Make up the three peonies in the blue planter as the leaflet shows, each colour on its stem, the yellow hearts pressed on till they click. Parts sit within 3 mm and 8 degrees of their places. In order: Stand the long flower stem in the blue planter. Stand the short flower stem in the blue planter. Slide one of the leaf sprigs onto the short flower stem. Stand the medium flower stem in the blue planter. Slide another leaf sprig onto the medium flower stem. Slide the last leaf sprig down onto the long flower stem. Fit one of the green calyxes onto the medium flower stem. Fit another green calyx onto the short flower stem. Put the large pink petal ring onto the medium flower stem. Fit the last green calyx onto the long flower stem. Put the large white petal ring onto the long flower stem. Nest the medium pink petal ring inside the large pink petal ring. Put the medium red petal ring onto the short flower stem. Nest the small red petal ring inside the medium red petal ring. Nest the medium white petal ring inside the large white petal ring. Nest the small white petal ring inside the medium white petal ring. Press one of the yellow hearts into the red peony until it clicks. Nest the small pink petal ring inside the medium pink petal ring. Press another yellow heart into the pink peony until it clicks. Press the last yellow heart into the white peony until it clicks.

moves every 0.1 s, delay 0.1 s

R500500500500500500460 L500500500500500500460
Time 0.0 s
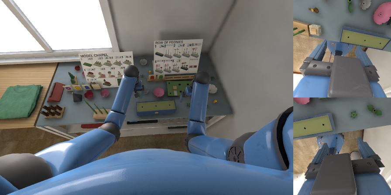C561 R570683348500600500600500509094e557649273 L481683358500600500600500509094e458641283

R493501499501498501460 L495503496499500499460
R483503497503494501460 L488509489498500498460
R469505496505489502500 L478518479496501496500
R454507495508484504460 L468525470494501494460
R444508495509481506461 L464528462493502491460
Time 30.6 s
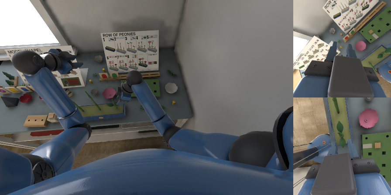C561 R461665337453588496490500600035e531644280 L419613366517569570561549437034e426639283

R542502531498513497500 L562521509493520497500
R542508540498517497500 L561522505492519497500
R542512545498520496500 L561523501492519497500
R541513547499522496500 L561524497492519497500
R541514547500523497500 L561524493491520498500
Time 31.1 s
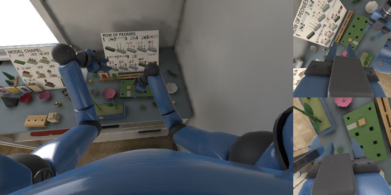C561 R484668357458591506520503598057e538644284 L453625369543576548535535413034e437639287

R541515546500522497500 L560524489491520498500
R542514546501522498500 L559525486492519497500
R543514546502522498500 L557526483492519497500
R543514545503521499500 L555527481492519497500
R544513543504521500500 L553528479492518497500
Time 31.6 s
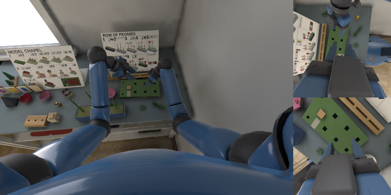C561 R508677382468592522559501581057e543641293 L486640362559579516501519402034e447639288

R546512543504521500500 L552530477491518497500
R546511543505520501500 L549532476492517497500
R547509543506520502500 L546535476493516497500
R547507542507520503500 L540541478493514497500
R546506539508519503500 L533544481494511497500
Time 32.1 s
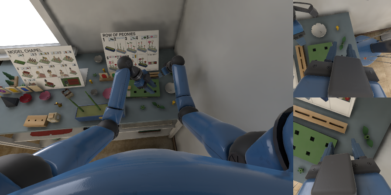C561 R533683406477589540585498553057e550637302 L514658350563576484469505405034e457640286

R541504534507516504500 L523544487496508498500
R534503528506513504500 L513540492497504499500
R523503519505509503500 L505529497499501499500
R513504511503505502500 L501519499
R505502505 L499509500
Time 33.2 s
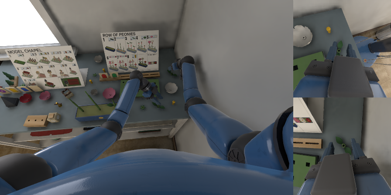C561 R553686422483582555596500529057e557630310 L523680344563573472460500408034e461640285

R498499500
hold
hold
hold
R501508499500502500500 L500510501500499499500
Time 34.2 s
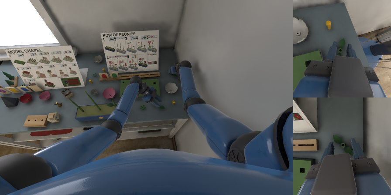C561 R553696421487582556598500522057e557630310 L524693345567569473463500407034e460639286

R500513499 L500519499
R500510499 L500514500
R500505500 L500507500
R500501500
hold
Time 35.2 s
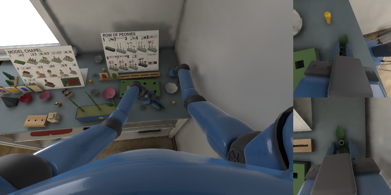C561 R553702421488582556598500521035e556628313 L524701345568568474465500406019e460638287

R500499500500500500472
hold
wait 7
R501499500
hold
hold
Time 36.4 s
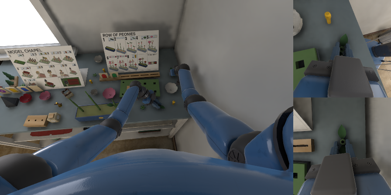C561 R553702421488582556598500521024e557628313 L524701345568568474465500406019e460638287

hold
R500500500500500500516
hold
hold
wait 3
R500499503500503500500
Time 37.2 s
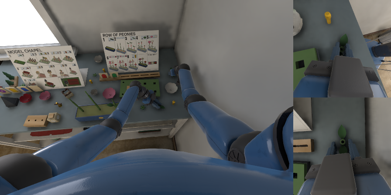C561 R553702421488582556598500521040e557628313 L524701345568568474465500406019e460638287

R501499509500508500500
R501500510500508500500
R501500505 L500500500
R500500501
hold
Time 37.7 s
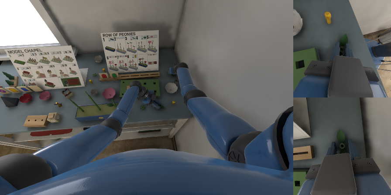C561 R554702425492582557599501513040e556624317 L524701345568568474465500406019e461638287

R500499500500500499460
hold
hold
hold
hold
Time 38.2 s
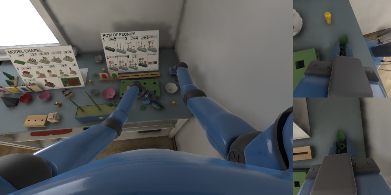C561 R554702425493582557599500513024e555624317 L524701345568568474465500406019e460638287

hold
hold
hold
R500490500 L500488500
R498479499 L498475502
R489472496501498500500 L492462508502499500500
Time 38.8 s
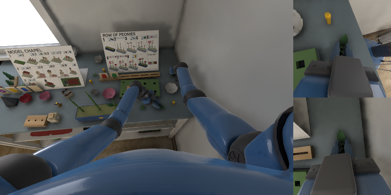C561 R554700425493582557599500513019e555625316 L524699345568568474465500406019e460639287

R478469492501496500500 L485453516503496501500
R466465487501495500500 L476451522504493502500
R457463481501494501500 L469453526505491502500
R454464475501493501500 L463455527505489502500
R454466471501492501500 L459458526505488502500
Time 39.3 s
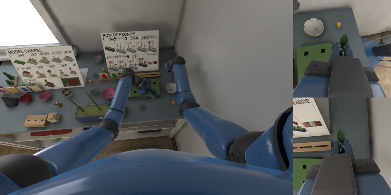C561 R540682419489581557598500520019e550634305 L513675355568572486474505404019e456640286

R455467468501492501500 L456460523505486503500
R457468466500492501500 L454462520505485503500
R458468463500492501500 L451464516505484502500
R458469462500491501500 L448467513504482501500
R458471460499491501500 L445469509503480500500
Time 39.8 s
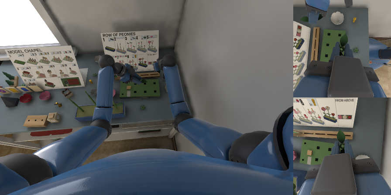C561 R516664401479580556594501533019e544641293 L488653367565575511501514401019e447640287

R458472459498490501500 L444471504502480500500
R458473458499489501500 L443474499502479500500
R458474458499489501500 L442476495502478499500
R456475458498488501500 L441478490501477498500
R454476459498486500500 L441481485500476497500
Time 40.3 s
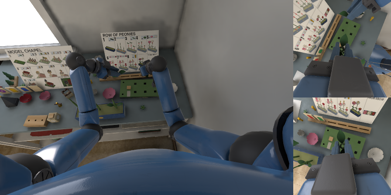C561 R493648378468580551586502550019e538644286 L457637368555573540540519410019e437642282

R452477461499484500500 L442484480500476496500
R450477463499484500500 L443487476500476496500
R448478464499483499500 L445490471499475495500
R447479466499482499500 L447492467499474494500
R446481468499481500500 L449495463499474494500
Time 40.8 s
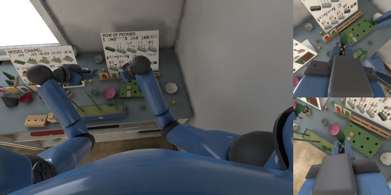C561 R467635357456581538569503573019e528641286 L425628356537570562577514438019e430645272

R445481471500481500500 L453497461498475493500
R445481472501482499500 L461500463498478493500
R447481472501482499500 L469503467498482495500
R453484475501484500500 L479505476499487496500
R461488480501487501500 L488505486499492498500
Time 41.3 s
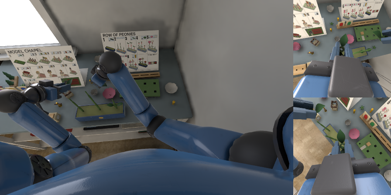C561 R437625340448582522539501592019e511632289 L401627336516568572597502477019e429649259

R473493486501491501500 L495503494499496499500
R484496492501494500500
R493498496500497500500
R498500499
hold
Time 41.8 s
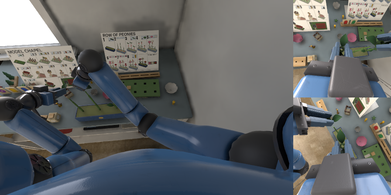C561 R424621333445582514525500597019e503627289 L398628332512568572599500484019e430649256

hold
hold
hold
R501500500
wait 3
R500507500 L500509499
R500514499 L500517499
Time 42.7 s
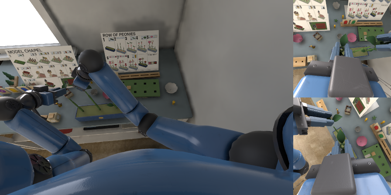C561 R424622333445582514525500597019e503627289 L398629332512568572599500484019e430649256

R500515499 L501520499
R500513500 L501519499
R501514500 L500518500
R500516500 L500516500
R500518500 L500515500
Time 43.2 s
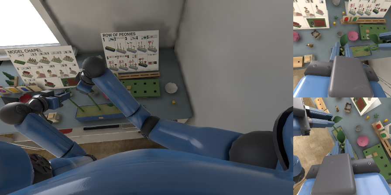C561 R424629333445582514525500597019e506630287 L398639332512568572599500484019e436651250

R500519500 L500516499
R500515500 L500518499
R501511499 L500519500
R501508499 L500516500
R500506500 L501513499
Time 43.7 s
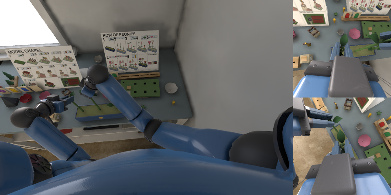C561 R424638333445582514525500597019e510634284 L398648332512568572599500484019e441652246

R500506500 L500510500
L500507500
L500504501
hold
hold
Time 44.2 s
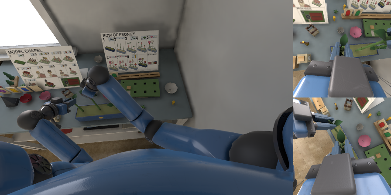C561 R423639333444581515525500597019e510634284 L398653332512568572599500484019e443652244

hold
R500501500 L499510500
R500497500 L499521500
R499496500 L500526501
R498497500 L500525500
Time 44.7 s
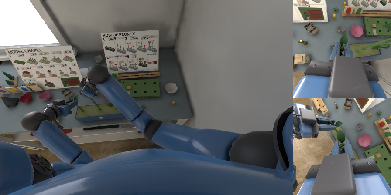C561 R424638333445582514525500597019e510634284 L398659332512568572599500484019e445652242

R499500500 L500522499
R500502500 L501518499
R500505500 L501515499
R500506500 L500511500500500500519
R501506500500500500500 L500506500
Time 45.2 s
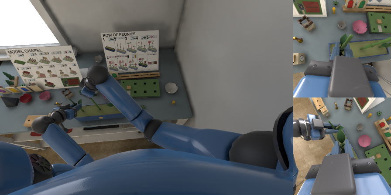C561 R423639333444582514525500597019e509634285 L398670332512568572599500484019e449652239

hold
hold
R500506500
hold
hold
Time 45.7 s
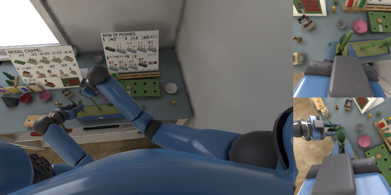C561 R423639333443581515525500597019e510634284 L398671332512568572599500484038e449652239

hold
hold
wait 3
L499501500
L497502494496500501500
L495503487491500502500
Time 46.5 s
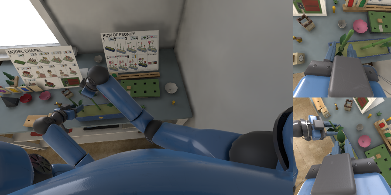C561 R423639333443581515525500597019e510634284 L398671332512569572599500484038e449652239

L493504483488500502500
L493504483488500501500
L491503487492500501500
L490502492
L488501496499500500500
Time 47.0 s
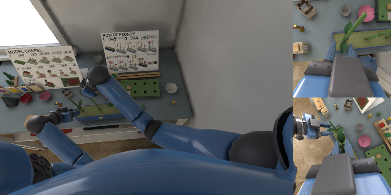C561 R423639333443581515525500597019e510634284 L394673323509580559599500484038e447652241

L487500500
L487500503
L488500505
L489500507
L491500507
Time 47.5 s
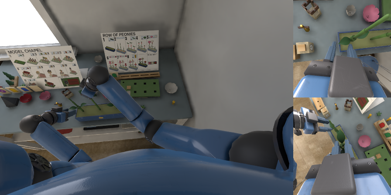C561 R423639333443581515525500597019e510634284 L387673324510581558599500484038e442652244

hold
L499499501
L500494496
L499488492
L499482490
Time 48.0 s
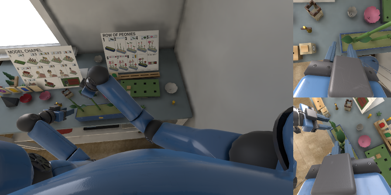C561 R423639333443581515525500597019e510634284 L385671324509581558599500484038e440652246

L499478489500500500517
L498482490
L498489493
L499495497
hold
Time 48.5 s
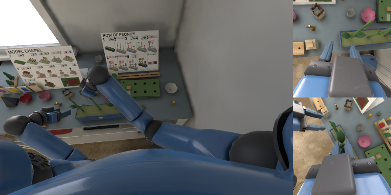C561 R423639333443581515525500597019e510634284 L385662319509581558599500484055e439652246

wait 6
L499500502
hold
hold
hold
R500501500
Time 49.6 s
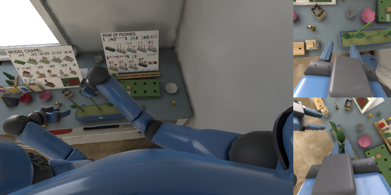C561 R423639333443581515525500597019e510634284 L385662319509581558599500484055e438652247

R501497500
R502496500
R503498499 L500500500
R503501499
R502502499
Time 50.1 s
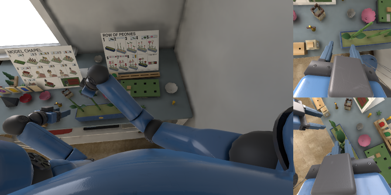C561 R424638333444582514525500597019e510634284 L385662319509581558599500484055e439652246

R500505500
R500506500
R501506500
hold
R500506500
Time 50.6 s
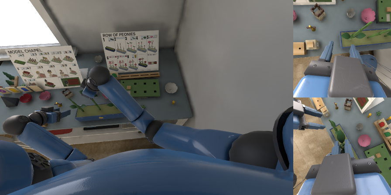C561 R424639333444581515525500597019e510635284 L385662319509581558599500484055e439652247

hold
R500505500
R500501500
R500497500
R498497500
R498498499
R499500498
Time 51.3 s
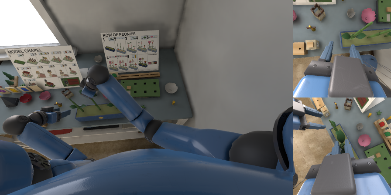C561 R424638333444582514525500597019e510634284 L385662319509581558599500484055e439652246

R499502499
R500505500
R500506500
R501506499
hold
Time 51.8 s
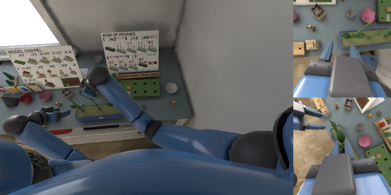C561 R423639333444581515525500597019e510634284 L385662319509581558599500484055e439652247

R500506500
hold
R500505500
R500501500
R500497500
R500497502
R501498504
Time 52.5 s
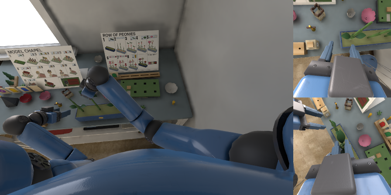C561 R424638332444582514525500597019e510634284 L385662319509581558599500484055e439652246

R501500503
R501502501
R501505500
R500506500
R500506500
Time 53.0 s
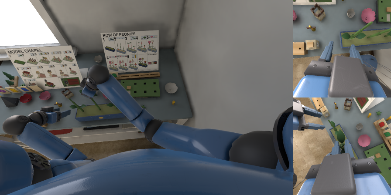C561 R424639334444582514525500597019e510634284 L385662319509581558599500484055e439652246

hold
hold
R500502500
R500498500
R498498500
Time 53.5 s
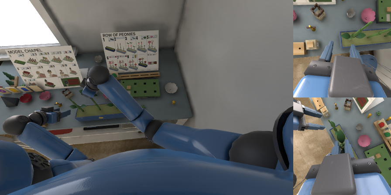C561 R424639334444582514525500597019e510634285 L385662319509581558599500484055e439652246

R497498499
hold
hold
hold
hold
